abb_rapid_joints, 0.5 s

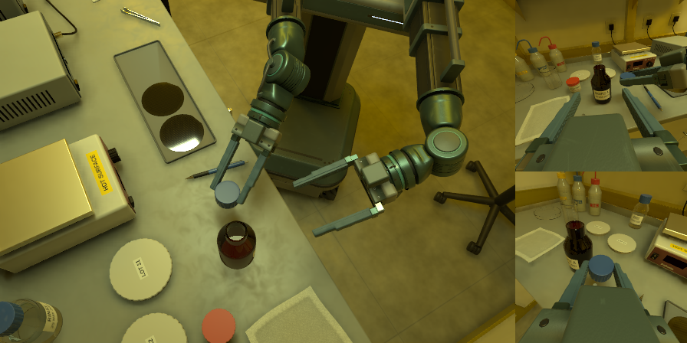R joints -15 40 66 -41 -39 49, 744 -83 95, 86 -19 -48, -22 -97 0, 46. L joints 8 57 118 71 -65 -82, 749 66 138, 55 -79 -29, -82 -57 0, 80. Torso joints 620. Camera 1004 25 743, -43 -9 -90, -28 96 4
T_ROB_R: MoveAbsJ [-15.3,40.4,65.7,-41.0,-39.0,48.6], vmax, fine, tool0;
T_ROB_R: g_MoveTo 45.8;
T_ROB_L: MoveAbsJ [8.2,56.6,117.5,71.1,-64.7,-81.9], vmax, fine, tool0;
T_ROB_L: g_MoveTo 80.0;
Set_torso [619.8];

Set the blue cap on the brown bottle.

T_ROB_R: MoveAbsJ [-15.1,41.5,66.7,-39.7,-39.5,47.5], vmax, fine, tool0;
T_ROB_R: g_MoveTo 35.8;
T_ROB_L: MoveAbsJ [8.2,57.1,118.0,70.0,-64.8,-81.5], vmax, fine, tool0;
Set_torso [669.2];
